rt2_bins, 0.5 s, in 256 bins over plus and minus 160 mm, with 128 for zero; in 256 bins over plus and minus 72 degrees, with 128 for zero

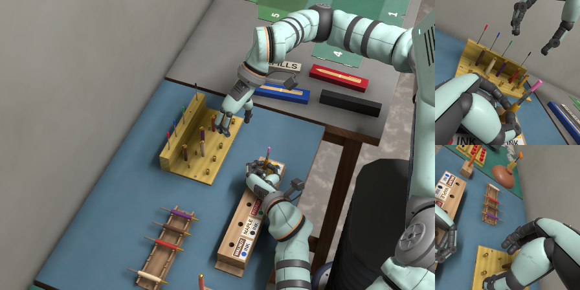R 487 -43 1010, -1 0 -100, 62 79 -1, 46, tips 13 6 105, 17 65 106, 3 64 106. L 407 -31 914, -8 -97 -22, -99 6 9, 0, tips 14 -30 90, 15 -48 92, 6 -37 54. Base. Camera 319 777 1999, 15 -60 -78, -97 -24 0

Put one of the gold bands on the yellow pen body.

0 146 84 101 128 127 147 180 128 132 128 128 124 127 128 124 127 128 128 128 128 128 128 255 128 128 128 128 128 128 128 128 128 128 128 128
